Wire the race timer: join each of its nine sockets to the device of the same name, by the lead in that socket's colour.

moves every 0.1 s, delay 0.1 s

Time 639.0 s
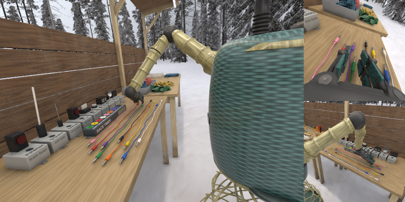C516 R470576556516547587598500481024e537458527

R503518500e492512504
R500514500e493511504
R500511499e494508502
R501509499
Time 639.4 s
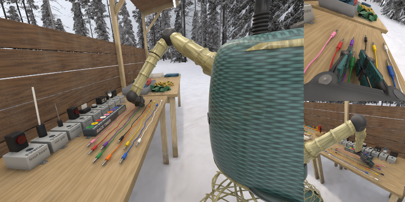C516 R472582556518546587598500480021e534462528

hold
hold
hold
R501508500498500499479
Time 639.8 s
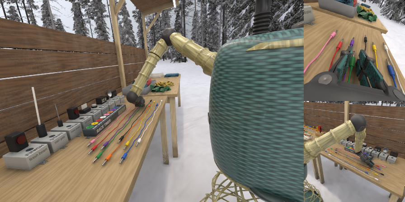C516 R472582556518545587598502479021e533462528

hold
hold
R502508500497500498500
hold
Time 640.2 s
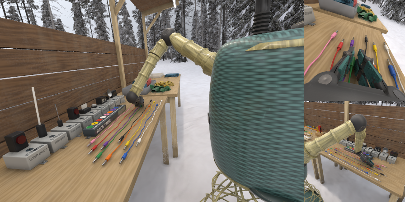C516 R471582556517545588598502479013e533462528

hold
R500497496496500498500
R498484492494500497500e513489500
R495470490490500498500e525483503
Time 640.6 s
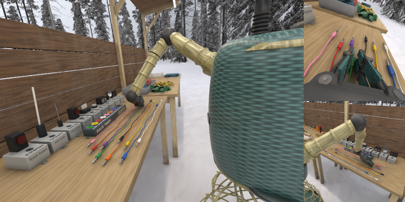C516 R471581555518548586598500479013e534462527

R492459489487501499500e532480504
R491453489484502498500e534481505
R489450488483502498500e533484504
R488449488483503498500e527488503
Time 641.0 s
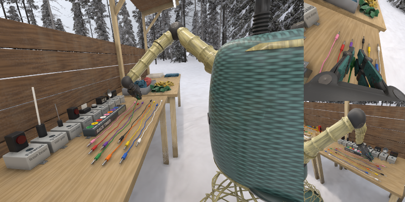C516 R467563550521564574597492479013e547454529

R487448487483504498500e520491502
R484451483482505498500e510493499
R480454478482506499500e500495496
R477462472483506499500e490498494
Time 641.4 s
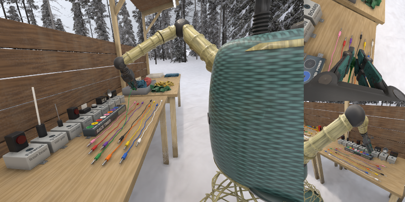C516 R461541543527581552596483476013e556449530

R475471467484507499500e482500492
R473481463485508500500e477503491
R472490462485508501500e475506492
R472495461486508501500e475507493
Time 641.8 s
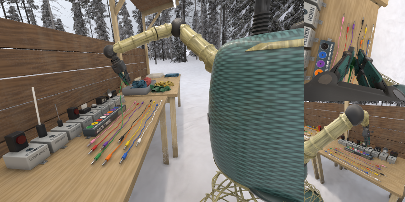C516 R450529528532590528593476471013e549449527

R473498460487509502500e476508493
R473500458488509503500e479508493
R474500458488509505500e482507494
R475500458489509506500e484505495
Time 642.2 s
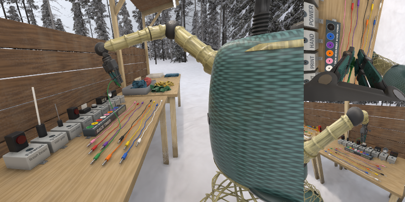C516 R439527511531595506590473465013e539452523

R475501458490509506500e487505496
R476501457491509507500e489505497
R477501457492509508500
R478501456492509509500
